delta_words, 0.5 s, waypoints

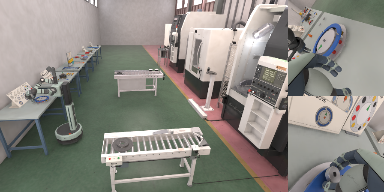R -2114 1400 2932, 0 100 0, -64 0 77, 27, tips 12 21 104, 20 61 105, 6 61 105, -9 36 47. L -1951 1337 2650, 0 100 0, 13 0 -99, 35, tips 12 -16 104, 20 -63 105, 5 -63 105, -8 -34 55. Base. Camera 2307, 1 41 91, 100 -1 0

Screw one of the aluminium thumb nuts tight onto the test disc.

R left 1 up 1 near 1 ccw 50 open 5t500496500i500501499m500501500r500499502 L away 1 tipaway 0t500501500i500500499m500500499r500500500 B500500500
